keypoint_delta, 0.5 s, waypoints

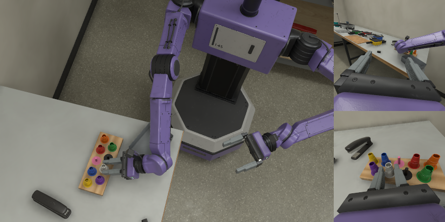R -114 1488 458, -91 41 1, 0 -3 100, 29. L 328 1355 465, -92 7 -38, -37 5 93, 94. Camera 1530, 7 90 42, 100 -7 0

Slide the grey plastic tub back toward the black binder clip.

R500471501501501499501501499 L500500500
